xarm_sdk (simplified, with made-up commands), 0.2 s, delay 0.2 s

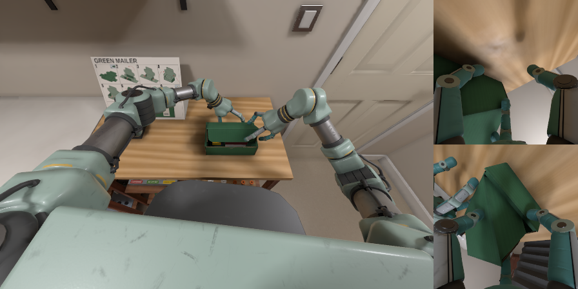R 498 -108 960, 10 52 -85, -91 -29 -29, 85, tips 0 -50 147, 43 25 146, -45 27 146. L 626 -29 897, 8 -60 -80, 100 7 5, 85, tips 0 50 147, 43 -25 146, -44 -25 147. Base. Head 6 56. Camera 97 7 1459, 54 6 -84, 11 -99 0
right.set_servo_cartesian([498.4, -108.2, 959.7, -161.3, 26.2, -63.7])
right.set_gripper_position(511)
right.move_thumb(0.0, -50.3, 146.7)
right.move_index(42.9, 24.6, 146.4)
right.move_middle(-45.1, 26.8, 146.1)
left.set_servo_cartesian([626.0, -28.8, 897.0, 176.2, 36.8, 91.8])
left.set_gripper_position(506)
left.move_thumb(0.0, 50.1, 146.6)
left.move_index(43.4, -25.3, 146.4)
left.move_middle(-43.7, -25.4, 146.7)
base.move(0.0, 0.0, 0.0)
head.move(6.2, 56.5)

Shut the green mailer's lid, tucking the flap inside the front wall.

right.set_servo_cartesian([490.3, -109.5, 933.3, -147.5, 20.3, -58.5])
right.set_gripper_position(429)
right.move_index(43.6, 24.9, 146.4)
right.move_middle(-42.3, 22.8, 147.2)
left.set_servo_cartesian([625.8, -28.9, 897.0, 176.2, 36.9, 91.8])
left.set_gripper_position(508)
left.move_thumb(0.0, 49.9, 146.5)
left.move_index(43.5, -25.5, 146.5)
left.move_middle(-43.7, -25.3, 146.8)
base.move(-0.1, 0.1, 0.0)
